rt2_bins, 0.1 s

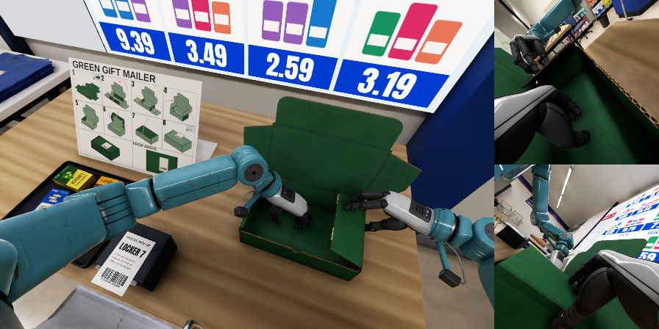R 479 -117 113, 15 70 -70, 15 69 71, 54, tips 15 -12 123, 22 63 128, 4 51 122. L 451 22 17, 0 0 -100, -16 99 0, 33, tips 16 -26 124, 21 -73 125, 4 -74 125. Base. Head 19 50. Camera 145 25 595, 61 21 -77, 33 -94 0

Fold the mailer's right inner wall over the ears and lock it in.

0 128 130 124 115 129 132 126 128 128 128 127 127 128 128 128 128 128 128 128 128 128 128 148 128 128 128 128 128 128 128 128 128 128 128 128 128 128
